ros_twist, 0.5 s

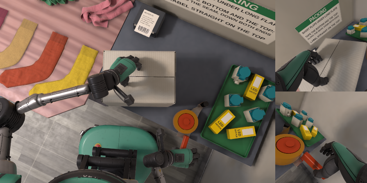R 161 -336 74, 6 -22 -97, 0 -98 22, 63, tips 15 6 125, 21 84 125, 4 85 125, -12 85 122, -28 87 109. L 441 -87 249, -4 -13 -99, -86 50 -3, 60, tips 15 -9 125, 21 -84 125, 4 -85 125, -13 -85 122, -28 -87 109. Base. Camera 269 -131 1199, 12 2 -99, 8 -100 -1

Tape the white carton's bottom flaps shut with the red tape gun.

right_twist: {linear: {x: 0.004, y: -0.006, z: -0.090}, angular: {x: 0.00, y: 0.00, z: 0.02}}
right_gripper: {position: 0.060}
right_thumb: {thumb_x: 0.000, thumb_y: -0.011, thumb_z: -0.003}
right_index: {index_x: 0.000, index_y: 0.012, index_z: 0.000}
right_middle: {middle_x: 0.000, middle_y: 0.008, middle_z: 0.000}
right_ring: {ring_x: 0.000, ring_y: 0.000, ring_z: 0.000}
right_little: {little_x: 0.000, little_y: 0.000, little_z: 0.000}
left_twist: {linear: {x: 0.000, y: 0.000, z: 0.000}, angular: {x: 0.00, y: 0.00, z: 0.00}}
left_gripper: {position: 0.059}
left_thumb: {thumb_x: 0.000, thumb_y: 0.000, thumb_z: 0.000}
left_index: {index_x: 0.000, index_y: 0.000, index_z: 0.000}
left_middle: {middle_x: 0.000, middle_y: 0.000, middle_z: 0.000}
left_ring: {ring_x: 0.000, ring_y: 0.000, ring_z: 0.000}
left_little: {little_x: 0.000, little_y: 0.000, little_z: 0.000}
cmd_vel: {linear: {x: 0.000, y: 0.000}, angular: {z: 0.000}}
